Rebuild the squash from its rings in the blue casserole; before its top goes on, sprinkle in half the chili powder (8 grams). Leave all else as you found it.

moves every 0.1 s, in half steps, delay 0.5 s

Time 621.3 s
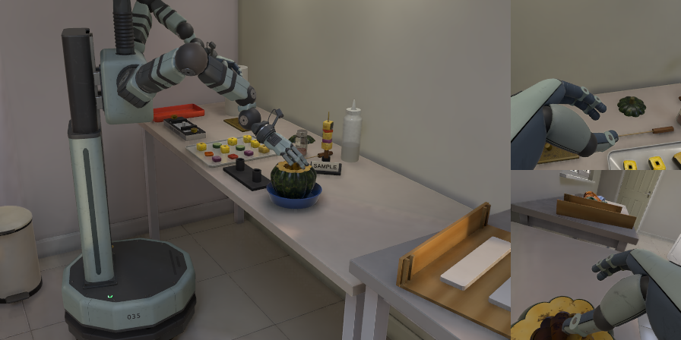C522 R534653641563578507531483407078t513494604i518585605m504584606r490550597e455575637 L481625799548574453430500428025t513479604i520442606m505442605r491466555e390554836

Rt500506501i500499500m500498500r500499500
R495496509498498502500t500509501i500495500m500495500r500495500
R490492523496492501500t500509501i500493500m500491500r500492500
R484488548493482505500t500507500i500492499m500490500r500490500
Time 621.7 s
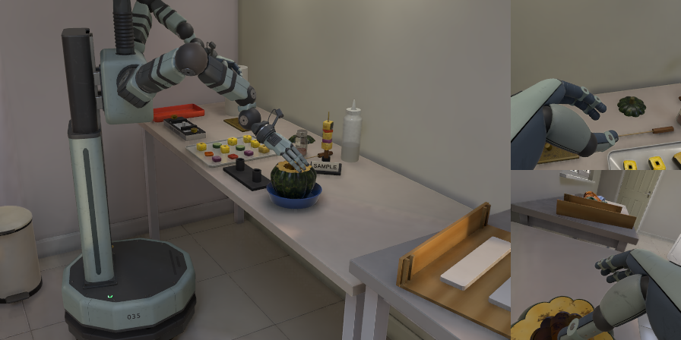C522 R534653641563578507531483407080t512490603i518588605m503589605r490589603e455575637 L481625799548574453430500428025t513479604i520442606m505442605r491466555e390554836

R477482569491474509500t500506500i500493499m500494500r500495500
R475480583488470510500i500499499m500495500r500495500
R476482587486466510500i500499500m500499500r500496500
R480484590486466510500m500498500
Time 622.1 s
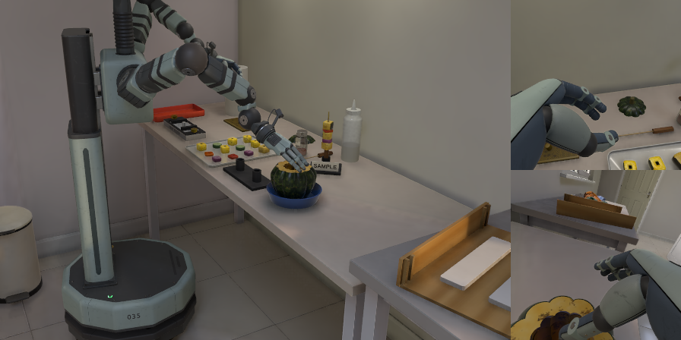C522 R534653641562578507532483407079t512494604i518585606m503587605r490588602e455575637 L481625799548574453430500428025t513479604i520442605m505442605r491466555e390554836

R486486591486466510500e511480536
R490490592486466510500
R496490592488466510500
R500494593488466512500
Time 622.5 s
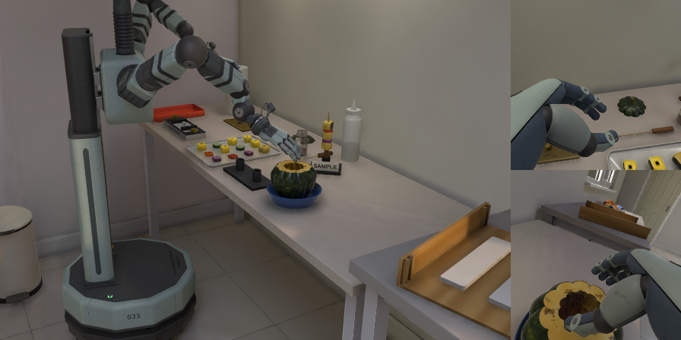C522 R529650658555583513552478417061t512503604i518577605m503577605r490579602e455568643 L481625799548574453430500428025t513479604i520442606m505442605r491466555e390554835

R504496594486468512500
R508496594486468510500
R510498595488466510500
R510498593488466510500
